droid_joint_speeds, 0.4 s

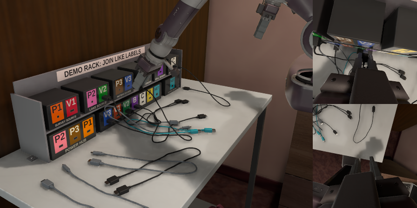R joints 32 -4 13 130 26 33 -73, 333 -300 293, 27 11 -96, 35 -94 -1, 29. L joints -9 43 27 70 -27 9 34, 643 111 139, 53 -1 -85, -1 -100 0, 19. Torso joints 842. Base. Camera 38 977 490, 48 -79 -38, -85 -52 1

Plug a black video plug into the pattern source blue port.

[0.00, 0.00, 0.00, 0.00, 0.00, 0.00, 0.00, 0.69, 0.01, 0.03, -0.04, 0.01, 0.04, 0.01, -0.05, 1.00, 0.000, 0.000, 0.000, 0.000]
